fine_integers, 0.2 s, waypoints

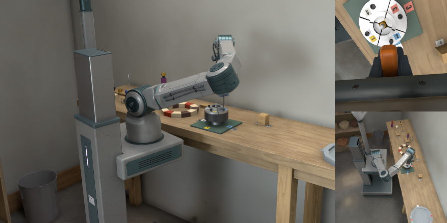R 430 -90 156, -1 1 -100, 98 -18 -1, 17. Base. Camera -892 -1448 720, 57 76 -32, 79 -61 -4
42977,-9027,15574,-24029,-19976,3,1728,0,0,0

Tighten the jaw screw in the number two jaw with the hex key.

42844,-8972,15556,-18638,-25162,-57,3,2,-2,0
